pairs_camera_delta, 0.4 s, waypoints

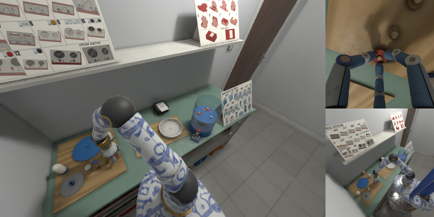R -321 320 723, 0 72 69, -50 -60 62, 21, tips 0 -18 145, 17 9 145, -17 9 145. Base. Camera 1622, 0 -73 -69

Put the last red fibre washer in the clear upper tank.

position x=+22 y=-40 z=-15 grip=-15 thumb thumb_x=+0 thumb_y=+2 thumb_z=-1 index index_x=-6 index_y=-3 index_z=-2 middle middle_x=+6 middle_y=-3 middle_z=-2 | base forward=+0 left=-1 turn_left=+0.0
